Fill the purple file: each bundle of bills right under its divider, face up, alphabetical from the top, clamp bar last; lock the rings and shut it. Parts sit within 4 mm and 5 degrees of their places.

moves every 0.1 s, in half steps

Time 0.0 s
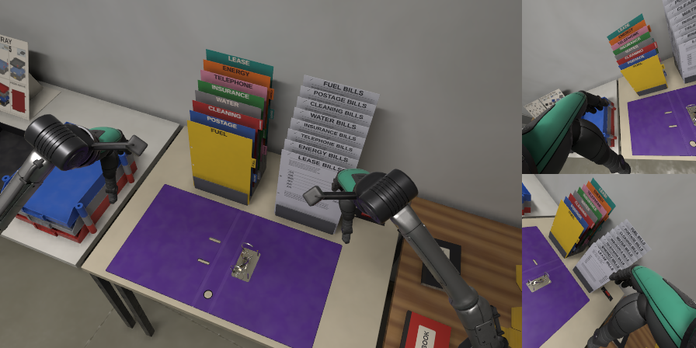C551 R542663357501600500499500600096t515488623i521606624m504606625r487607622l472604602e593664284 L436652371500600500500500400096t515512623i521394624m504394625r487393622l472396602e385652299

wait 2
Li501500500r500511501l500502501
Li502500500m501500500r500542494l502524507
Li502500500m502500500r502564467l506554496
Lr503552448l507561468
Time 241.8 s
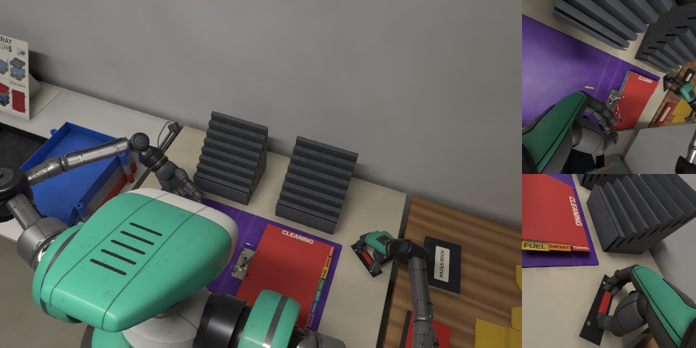C551 R589779393499600501457499590038t515523624i524576625m506576625r490540561l479540555e581715293 L463731413570507429484404475007t514465624i524442626m506442625r490460566l479461560e355695392

Ri499491499l502498500
hold
hold
Rl501499501
hold
Ri499493499
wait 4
R500484498
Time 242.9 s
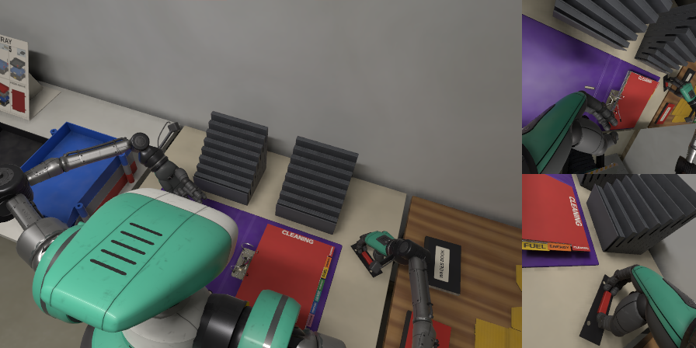C551 R589779393499600501457499590039t515523624i524576625m506576625r490540559l480537555e581715292 L463731413570507429484404475007t514465624i524442626m506442625r490460566l479461560e355695392

R500464498
R496440503500504500500
R484432504500510500500
R473430506500522500500
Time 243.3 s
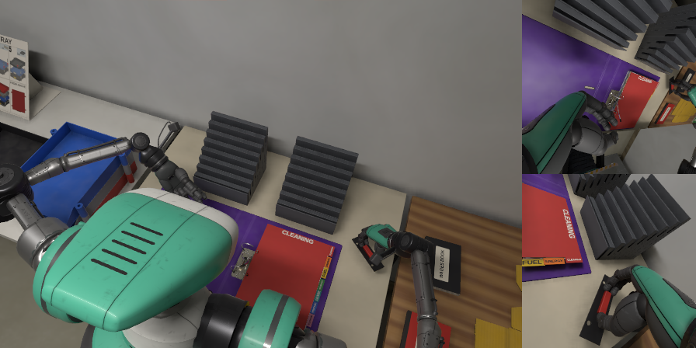C551 R587768393499600501462499592039t515523624i524577625m506576625r490540559l480537555e582711291 L463731413570507429484404475007t514465624i524442626m506442625r490460566l479461560e355695392

R459438508500534500500
R447442512500542500500
R443448513500544500500
R453458511500536500500
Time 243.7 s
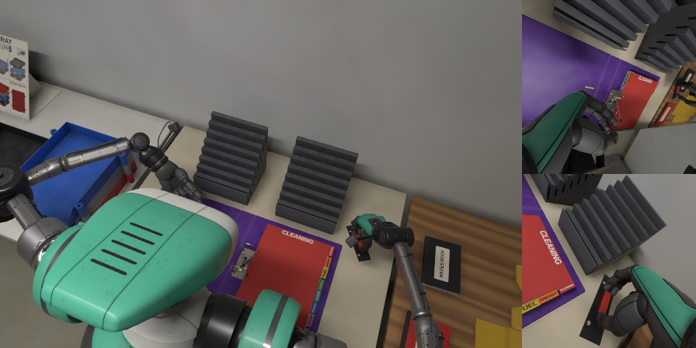C551 R577757395500600500489500599039t515523624i524577625m506576625r490540559l480537555e582704287 L463731413570507429484404475007t514465624i524442626m506442625r490460566l479461560e355695392

R469472509500526502500
R484486504
hold
R500500500500500500500
hold
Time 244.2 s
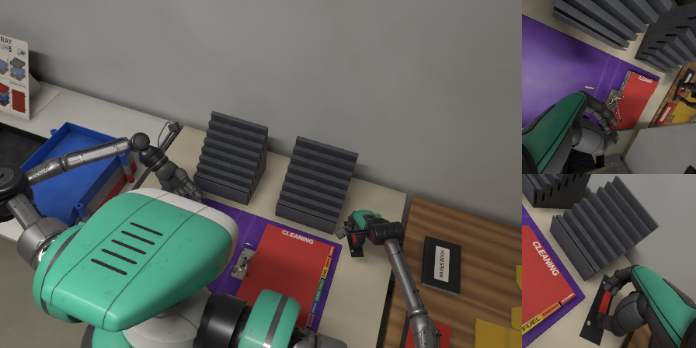C551 R574754396499600500497500600039t515523624i524577625m506576625r490540559l480537555e582704287 L463731413570507429484404475007t514465624i524442626m506442625r490460566l479461560e355695392

hold
hold
B494497500
B485493499
B473488499
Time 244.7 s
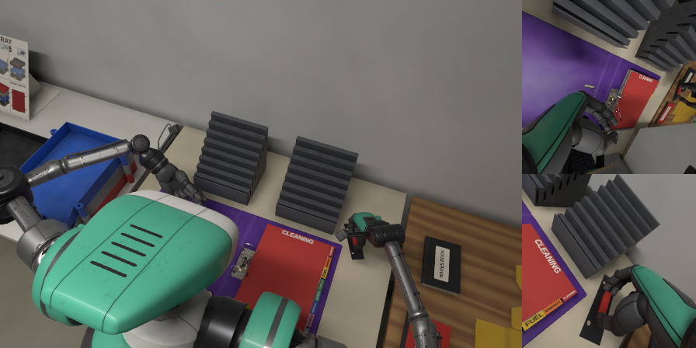C551 R574755393499600500497500600039t515523624i524577625m506576625r490540559l480537555e583704285 L463731410570506429484404476007t514464624i524442626m506442625r490460566l479461560e355695389

R500494490 B463483499
B454478499
B447475498
B443474498
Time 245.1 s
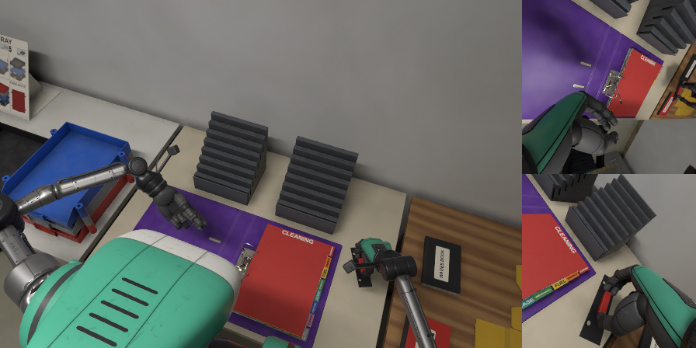C551 R576754370499600500497500600039t515523624i524577625m506576625r490540559l480537555e584704265 L465731388570506428484404476007t514464624i524442626m506442625r490460566l479461560e356695371

B441473498
B442473498
B445475498
B450477498
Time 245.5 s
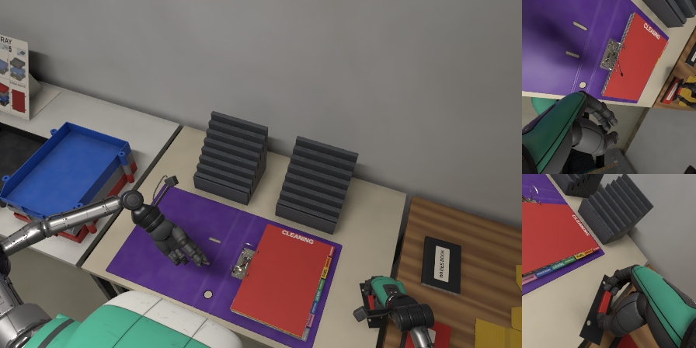C551 R578754344499600501498499600039t515523624i524577625m506576625r490540559l480537555e585704238 L467731361569507428484404475007t514465624i524442626m506442625r490460566l479461560e358695345

B458480498
B467484499
B477490499
B488495499
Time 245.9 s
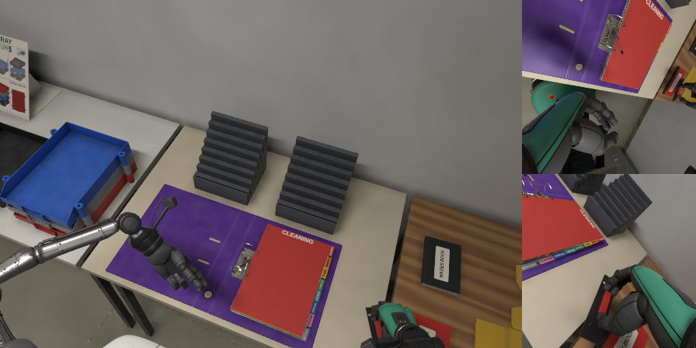C551 R579754329499600501498499600039t515523624i524577625m506576625r490540559l480537555e586704222 L469730347569507428484405475007t514465624i524442626m506442625r490460566l479461560e359695330

hold
hold
hold
hold
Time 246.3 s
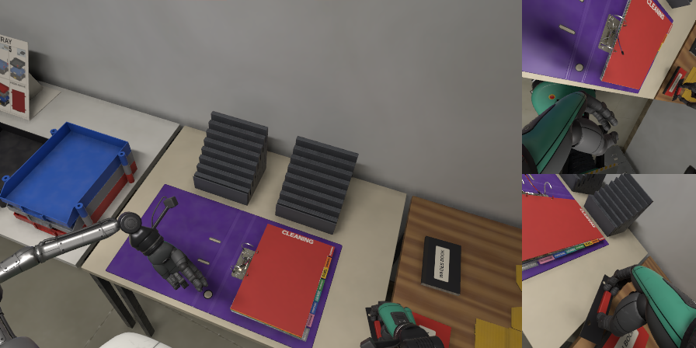C551 R579754330499600500498500600039t515523624i524577625m506576625r490540559l480537555e586704221 L468731349569506428484404476007t514465624i524442626m506442625r490460566l479461560e360695329

hold
hold
hold
hold
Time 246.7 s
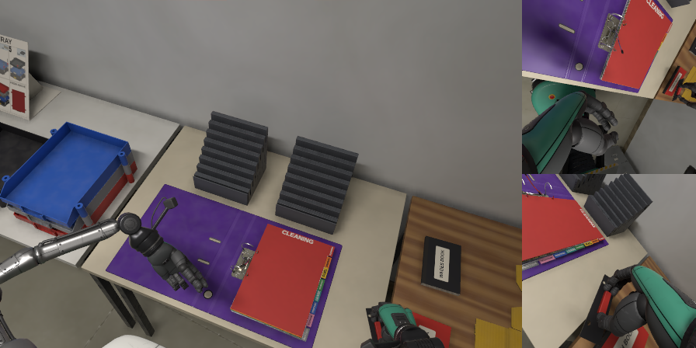C551 R579754330499600500498500600039t515523624i524577625m506576625r490540559l480537555e586704221 L468731348569507428484404476007t514465624i524442626m506442625r490460566l479461560e360695329

R486502512500502500500
R469502525500506500500
R446506543500510500500
R428508559500514500500
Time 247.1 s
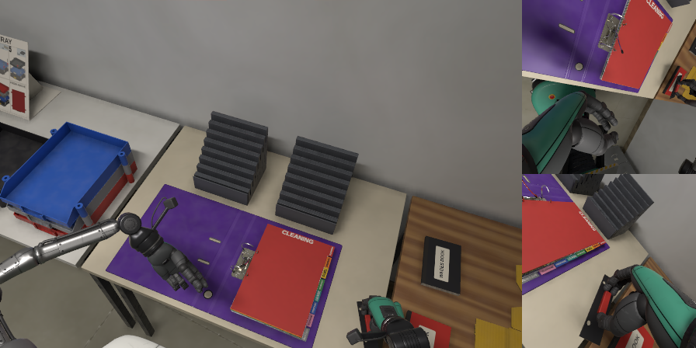C551 R571755336499600500503500600039t515523624i524577625m506576625r490540559l480537555e586710226 L468731348569507428484404475007t514465624i524442626m506442625r490460566l479461560e360695329

R412512574500516500500
R403512581500518498500
R397512584500518498500
R395512585502518500500
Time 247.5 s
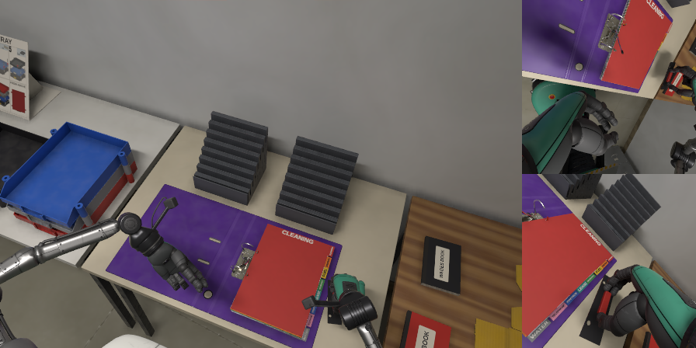C551 R552757352499600500515501599039t515523624i524577625m506576625r490540559l480537555e580726247 L468731348569507428484404476007t514465624i524442626m506442625r490460566l479461560e360695329

R395514585502518500500e445540616
R395514585502518500500
R397512584500518500500
R403514579500518500500
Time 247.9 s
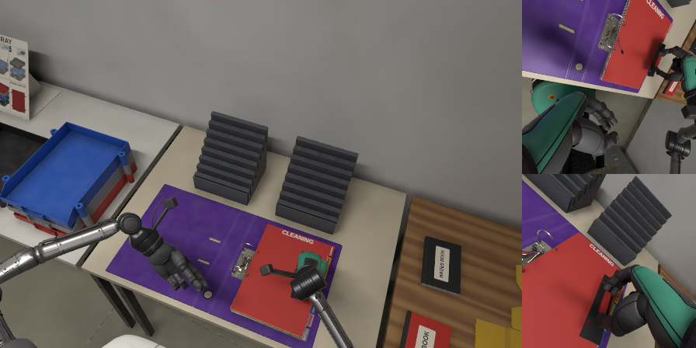C551 R530760369499600500528501596039t515523624i524577625m506576625r490540559l480537555e567733270 L468731348569507428484404476007t514465624i524442626m506442625r490460566l479461560e360695329

R413512570502514498500
R426512558502512498500
R434516544500510500500
R439520538500508500500m500497500l500499501e450498542
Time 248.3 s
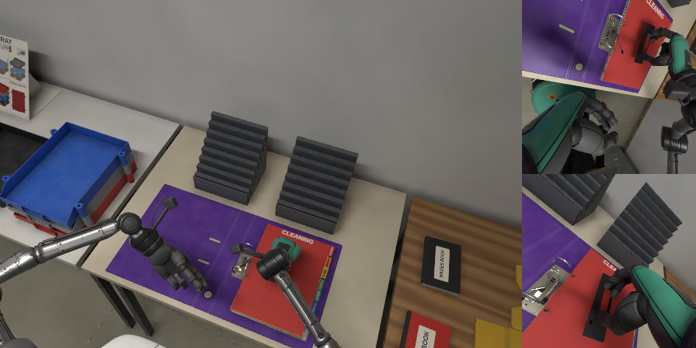C551 R515763380500600499536501593033t515527624i525580626m506569624r490540559l480537555e553734285 L468731348569507428484404476007t514465624i524442626m506442625r490460566l479461560e360695329

R449520526t502515496i498489499m500499500e462498530
R464516518502502500500m501500500
R481508507m501500500
R494504501t502514496i498488498m501501500
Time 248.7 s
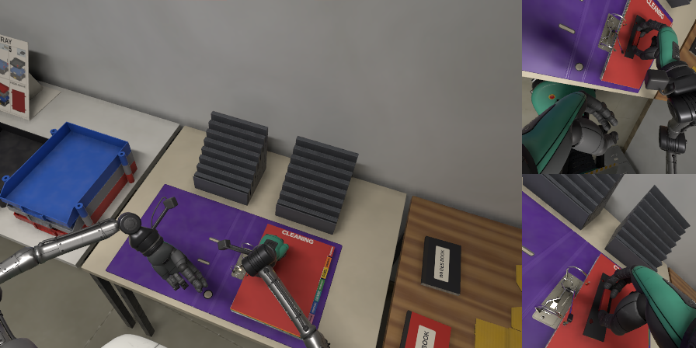C551 R509766384500600500537500593033t515527624i525580626m506570624r490540559l479536556e547734290 L468731348569507428483404476007t514465624i524442626m506442625r490460566l479461560e360695329

hold
R500500500
R498500500500502502500
R488502498502506502500
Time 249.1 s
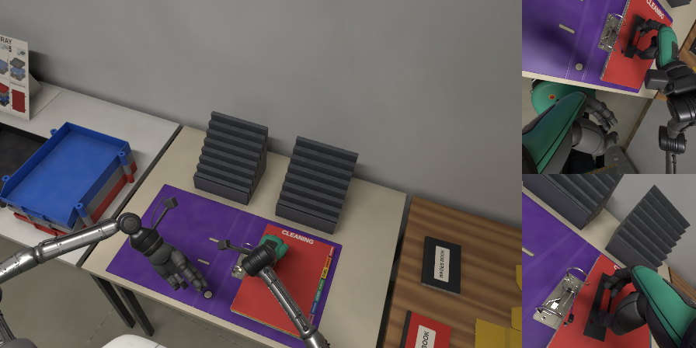C551 R508766384499600500538500592033t515528623i525581625m506571624r490540559l479536556e547734290 L468731348569507428483404476007t514465624i524442626m506442625r490460566l479461560e360695329

R477504495505510503500
R469506493507512503500
R471508492507514503500
R477512495505510503500
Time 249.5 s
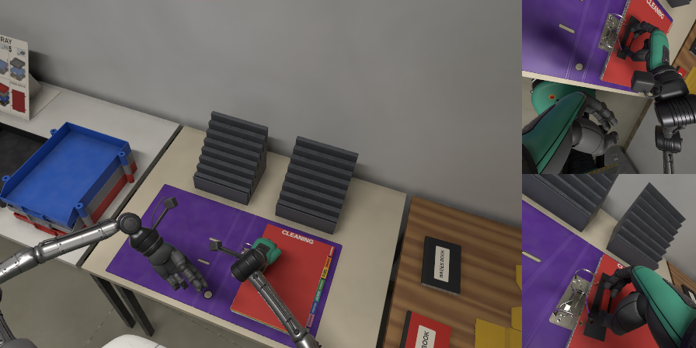C551 R502767382497600504546497589033t515528623i525581625m506571624r490540559l479536556e544736290 L468731348569507428483404476007t514465624i524442626m506442625r490460566l479461560e360695329

R488514498
R496514499
R500514500
R502514500
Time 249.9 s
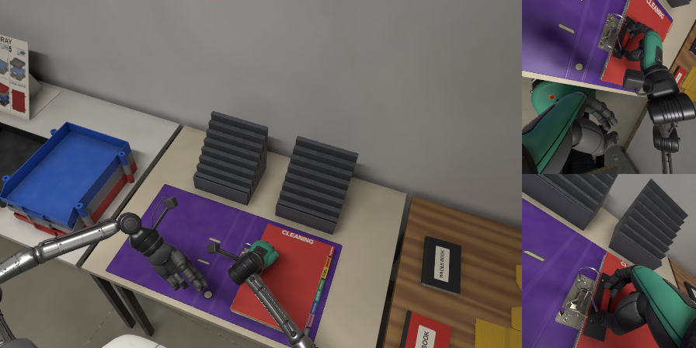C551 R502770382496600505547497588033t515528623i525581625m506571624r490540559l479536556e542738289 L468731348569507428484404476007t514465624i524442626m506442625r490460566l479461560e360695329

R502516500
hold
hold
hold
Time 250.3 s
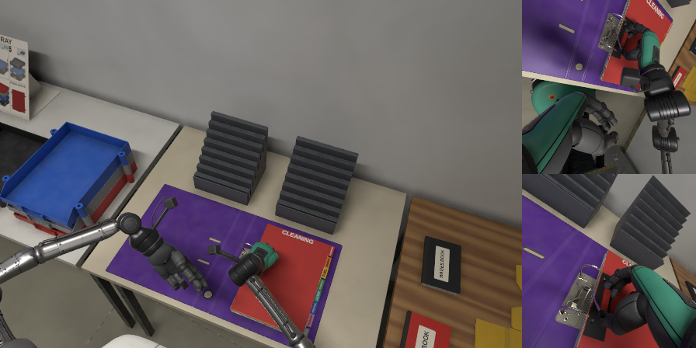C551 R502772382496600505547498588033t515528623i525581625m506571624r490540559l479536556e542738289 L468731348569507428483404476007t514465624i524442626m506442625r490460566l479461560e360695329

R500500500t501507498i499494499
Rt501500500i500499500
Rt500499500i500501500m500501500
Rt500498500i500501500m500502500
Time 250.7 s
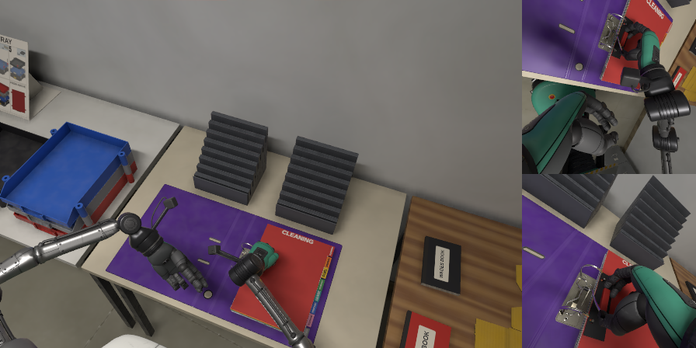C551 R502772382496600505547498588036t515526623i525582625m507571624r490540559l479536556e542738289 L468731348569507428483404476007t514465624i524442626m506442625r490460566l479461560e360695329

Rt500498500i500502500m500503500
Rt500497500i500503500m500504500
Rt500490500i499504500m500506500r500500502l500501501
Rt500487501i499502500m500505501r500500504l500502502
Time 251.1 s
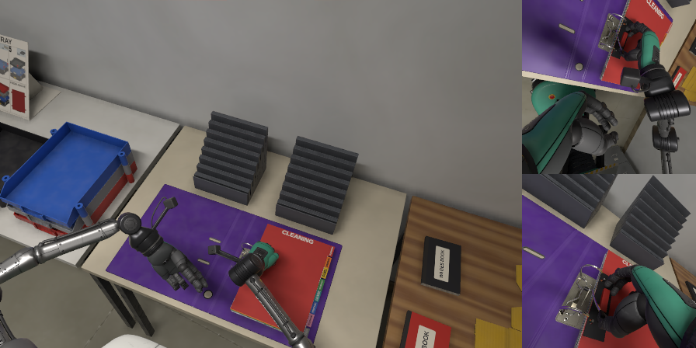C551 R502772382496600505547498588046t515521623i525586625m507577624r490540560l479537556e542738289 L468731348569507428483404476007t514465624i524442626m506442625r490460566l479461560e360695329

Rt500487501i499499500
R500500498t500490501i499497500r500500504l500501502
R500492498i499495500r500500502
R502478498i499495500r500500502l500501501
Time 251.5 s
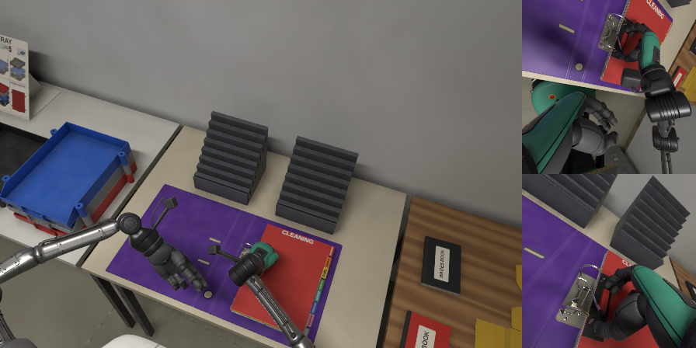C551 R502771382496600505547498588057t515509625i524582625m507579625r490540564l479538559e542738289 L468731348569507428484404476007t514465624i524442626m506442625r490460566l479461560e360695329

R506456499t500501500i500496500r500500502l500501501
R508440497t500505500e512476510
R506432497502496498500
R502436500503486495500
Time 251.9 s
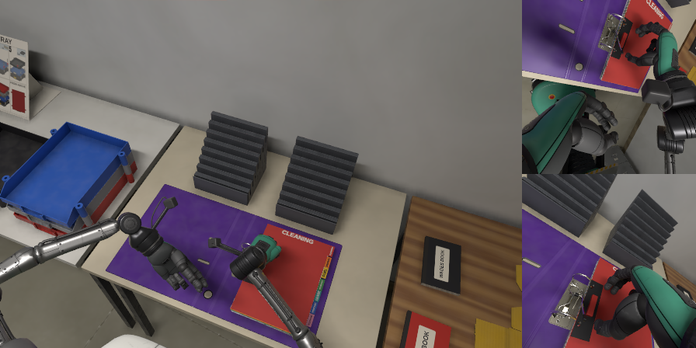C551 R503760382497600506545496589051t515513625i524579625m507579625r490540566l479539560e544734290 L468731348569507428483404476007t514465624i524442626m506442625r490460566l479461560e360695329

R496452501505476493500
R490472503507468491500
R486482504508458489500
R483484507510450486500
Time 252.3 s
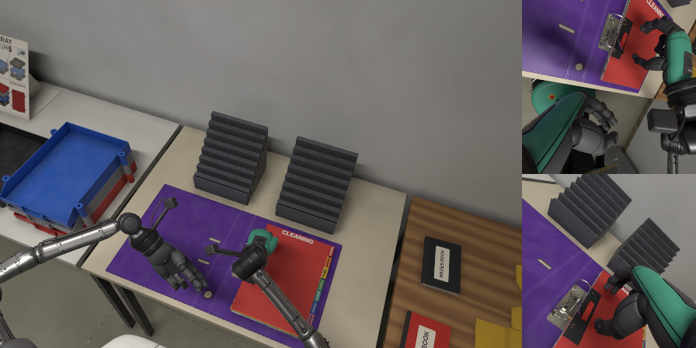C551 R501754383502599511521489597051t515514625i524579625m507579625r490540566l479539560e548732290 L468731348569507428483404476007t514465624i524442626m506442625r490460566l479461560e360695329

R483484507512448486500
R484486504510454488500
R488490504509464491500
R492492503505474493500
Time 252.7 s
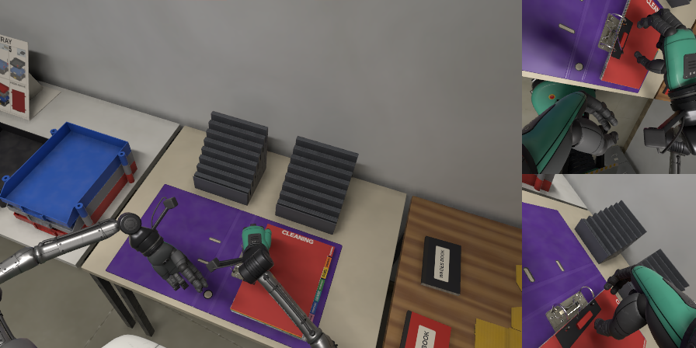C551 R498751384506598519490482598051t515514625i524579625m507579625r490540566l479539560e552731288 L468731348569507428483404476007t514465624i524442626m506442625r490460566l479461560e360695329

R496496501503484495500e512492498
hold
hold
R500498500
hold
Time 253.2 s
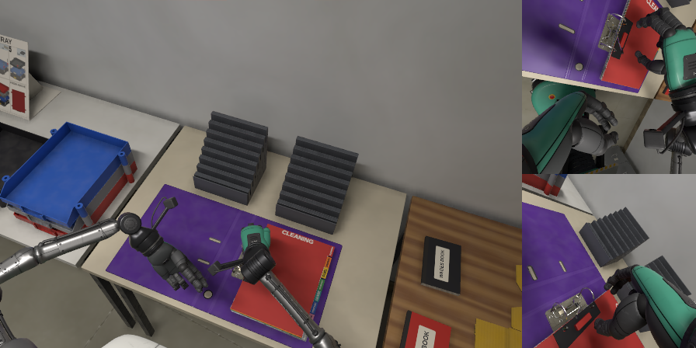C551 R498751384507598520485481597051t515514625i524579625m507579625r490540566l479539560e554730288 L468731348569507428483404476007t514465624i524442626m506442625r490460566l479461560e360695329

Rt505503500i500504500m500501500
Rt530518498i501519498m500513502r500499505l500500501
Rt550541486i502542490m499539499r498507532l499501516
Rt548560468i502554476m498559487r494547553l492522540
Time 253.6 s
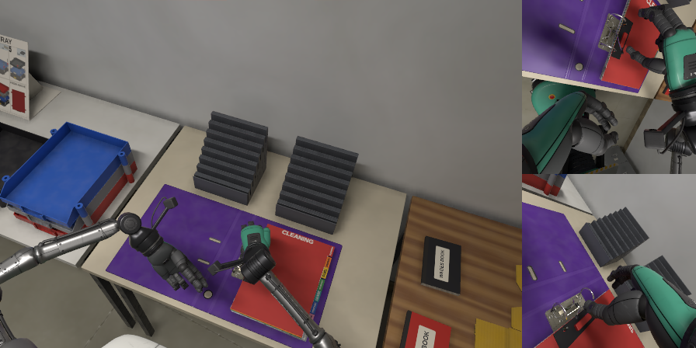C551 R498751384507598520485481597054t555538619i525610621m506605627r490540586l478538569e553730288 L468731348569507428483404476007t514465624i524442626m506442625r490460566l479461560e360695329

Rt520568456i502542475m498556477r491592534l483565536
Rt490556460i501522483m498535478r491592503l481577512
Rt485530478i500508492r499557482l487561486
Rt491508495i499499501m500503497l496525485
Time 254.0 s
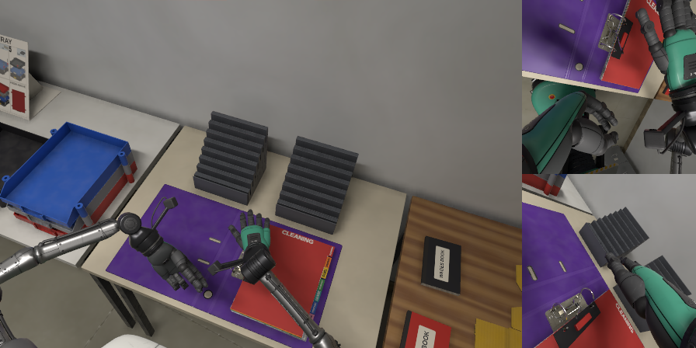C551 R498751384507598520485481597030t560602575i527642599m504651604r481638605l460618590e553730288 L468731348569507428483404476007t514465624i524442626m506442625r490460566l479461560e360695329

Rt498493506i493478518m499484512r502496503
Rt494479513i490445529m499430519r503455517l502480513
Rt483466512i492419522m501400488r506413498l511439511
Rt471456502i497430508m503416460r507414460l517423482
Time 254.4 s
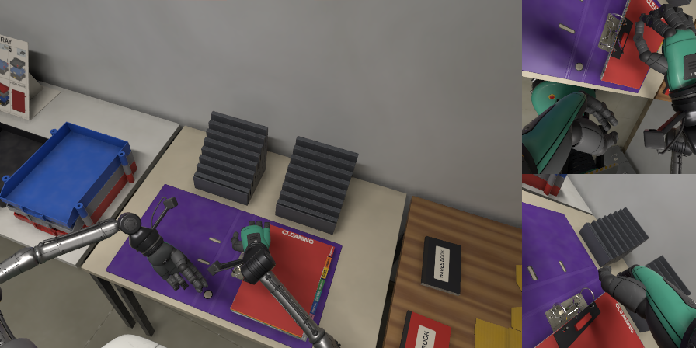C551 R498751384507598520485481597000t547577589i516576629m504564612r487570615l467578604e553730288 L468731348569507428483404476007t514465624i524442626m506442625r490460566l479461560e360695329

Rt472462496i500460498m503461456r505449446l514442462
Rt480475495i501487498m501491478l509478461
Rt489489495i500498500m500498493
Rt496498497i500497499m500499495l501501493
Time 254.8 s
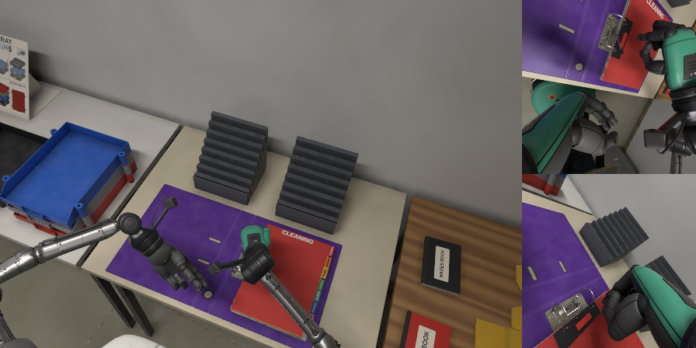C551 R498751384507598520485481597000t523545582i517552626m506543578r490540567l477538561e553730288 L468731348569507428483404476007t514465624i524442626m506442625r490460566l479461560e360695329

Rt498499497i500497499m500500496 Lt505498500i501495501m500499500
Ri501497499 Lt527488497i503472502m501485504r500500505l500500501
Rt499499499 Lt545471485i504441492m501458506r498491535l499500516
Lt544456469i504431479m499422489r494449554l492479540
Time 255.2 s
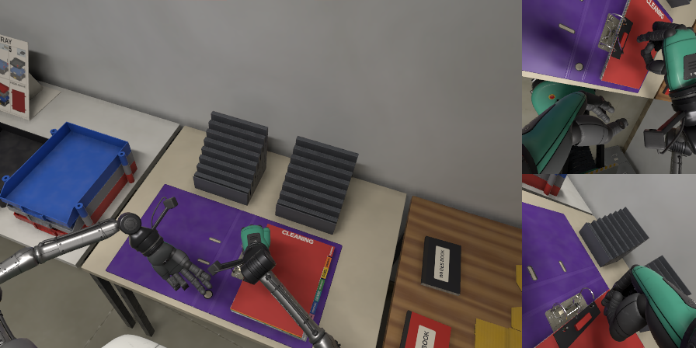C551 R498751384507598520485481597000t521545581i518548625m506544574r490540566l478539560e553730288 L468731348569507428483404476025t551448618i527400625m508414632r490459588l478462569e360695329

Ri500499500 Lt522449458i500445472m497424475r492404531l482436537
Lt498457463m497454477r492405497l481420510
Lt490474477m498484487r499443476l487438486
Lt493491493i498501501m499498498l496475484
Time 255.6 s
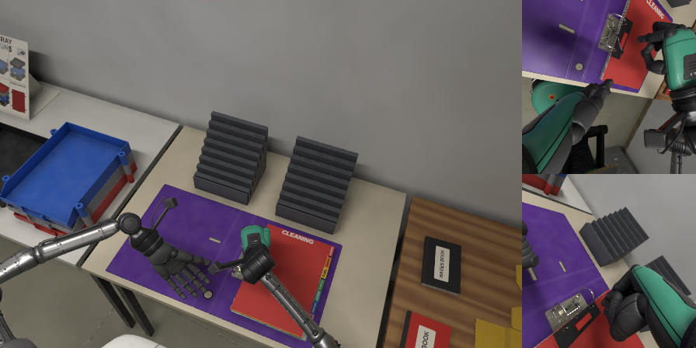C551 R498751384507598520485481597000t521545581i517548625m506544574r490540566l478539560e553730288 L468731348569507428483404476027t560398575i527360600m504352608r482358601l459381590e360695329

Lt498506505i493523518m499522514r502503502l500495495
Lt494522513i490555528m499569515r502548519l502519512
Lt483536512i493580520m501597483r505589499l511561511
Lt470545502i497569507m503577454r507591461l517578482
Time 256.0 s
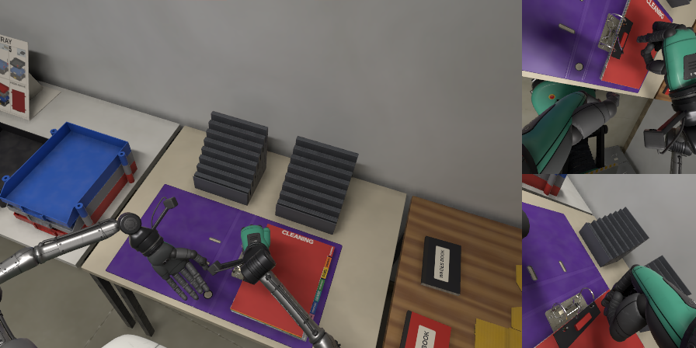C551 R498751384507598520485481597000t521544581i517548625m506544574r490540566l478539560e553730288 L468731348569507428483404476000t547423588i517425629m505439612r486430616l466421604e360695329

Lt472537496i501540497m502536456r506552445l514558460
Lt481524494i500512498l510522462
Li500502499m500502493
Lt496503496i500502500m500500495r500500497l501500495
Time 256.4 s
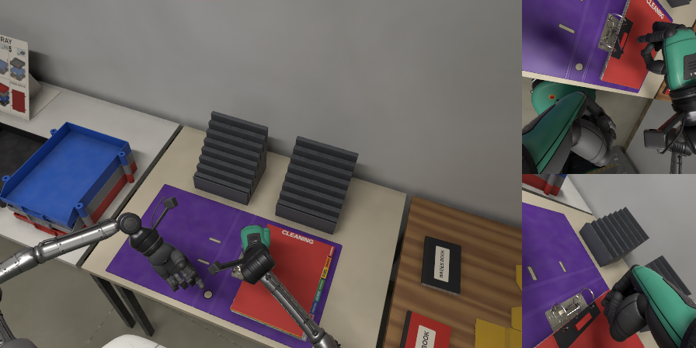C551 R498751384507598520485481597000t521544581i517548625m506544574r490540566l478539560e553730288 L468731348569507428484404476000t524454582i517449625m506457577r490460567l478462561e360695329

Lt497502498i500504499
Li500503499e498516498
Le500528498
Le500532498
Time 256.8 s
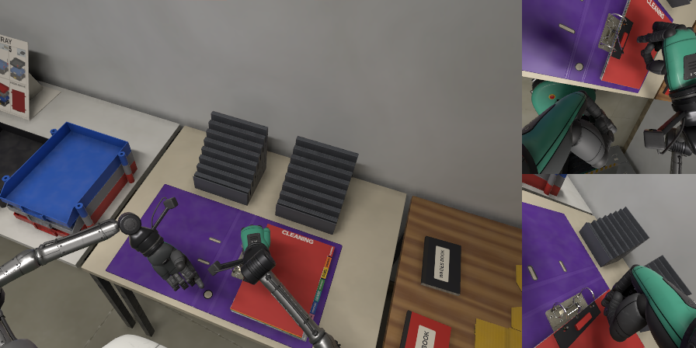C551 R498751384507598520485481597000t521544581i517548625m506544574r490540566l478539560e554730288 L468731348569507428484404476000t521456580i518454624m506456574r490460566l478462560e359698329

Le499532496
Le502532498
Le501532496
Le504532497
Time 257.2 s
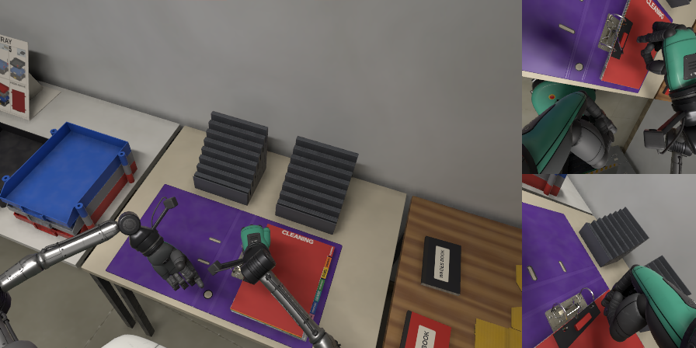C551 R498751384507598520485481597000t521544581i517548625m506544574r490540566l478539560e553730288 L468731348569507428484404475000t521456580i518454624m506456574r490460566l478462560e360704328

Le506538497
Le506538497
Le507540495
Le509542495
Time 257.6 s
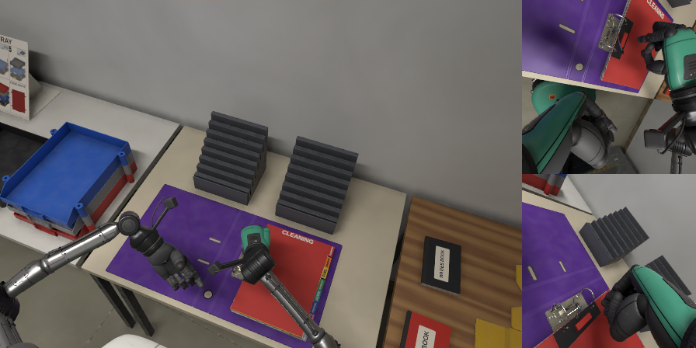C551 R498751384507598520485481597000t521544581i517548625m506544574r490540566l478539560e553730288 L468731348569507428483404476000t521456580i518454624m506456574r490460566l478462560e361712327

Le513548494
Le517554493
Le523560492
Le527564490
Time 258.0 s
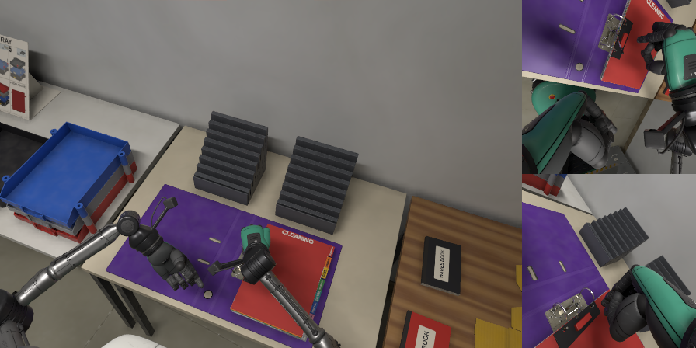C551 R498751384507598520485481597000t521544581i517548625m506544574r490540566l478539560e553730288 L468731348569507428483404476000t521456580i518454624m506456574r490460566l478462560e364722326

Le533564489
hold
hold
hold
hold
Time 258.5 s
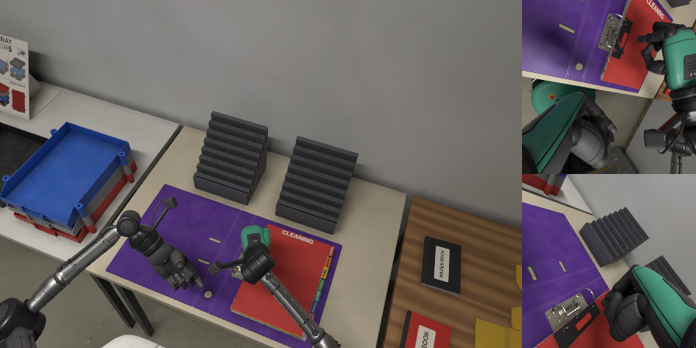C551 R498751384507598520485481597000t521544581i517548625m506544574r490540566l478539560e553730288 L468731348569506428483404476000t521456580i518454624m506456574r490460566l478462560e368730324

R493510493 L482508501502492502500e479496483
R486520488 L464516499506486501500
R483522482 L449522498508482501500
R485516482500498500500 L447522498510480500500e427442446
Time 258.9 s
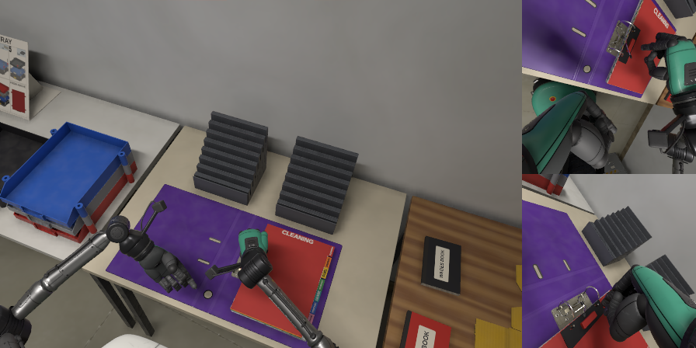C551 R496754382507598520485481597000t521544581i517548625m506544574r490540566l478539560e553732287 L463734348575509434486405471000t521456580i518454624m506456574r490460566l478462560e360727318

R491516481 L449524498509480503500e431436446
R494514485 L451524497510480502500e448464439
R494514487 L449526498510478500500e471518426
R494510489 L443528498510478500500e489560411
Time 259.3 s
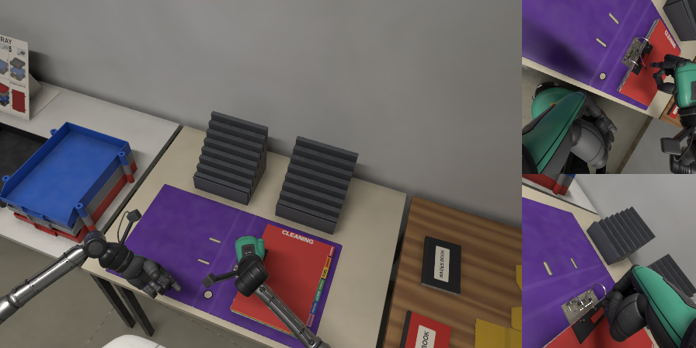C551 R494757379506598520485481597000t521544581i517548625m506544574r490540566l478539560e554734285 L453739349583514447492408463000t521456580i518454624m506456574r490460566l478462560e349721305

R496510486 L439530499509476503500e500568407
R496508486 L433532498510474502500
R494510487 L413544497515464504500
R494512485 L390554496519456503500
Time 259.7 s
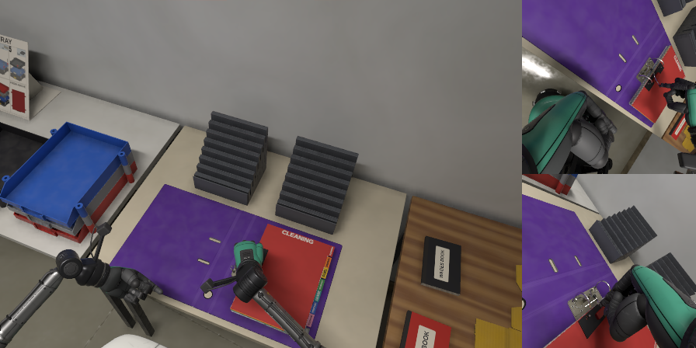C551 R493759377506598520485481597000t521544581i517548625m506544574r490540566l478539560e554735284 L439746349592519465502411454000t521456580i518454624m506456574r490460566l478462560e350734283

R493514481 L380560496519452505500
R493518481 L384562497519452505500
R493520483 L395562500519454505500
R491524483 L406566506519454503500
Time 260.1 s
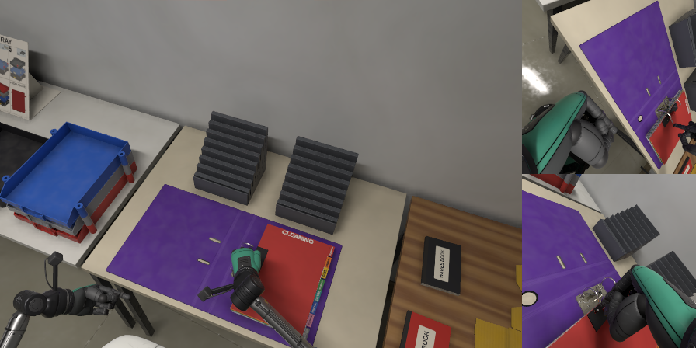C551 R492762373506598520485481597000t521544581i517548625m506544574r490540566l478539560e554737282 L416758350597525500521419446000t521456580i518454624m506456574r490460566l478462560e359740253

R491524483 L417572513519456503500
R492524485 L426580519519456503500
R494526487 L433586528519456503500e557522461
R494528487i500499500 L438590534519456503500e537512476
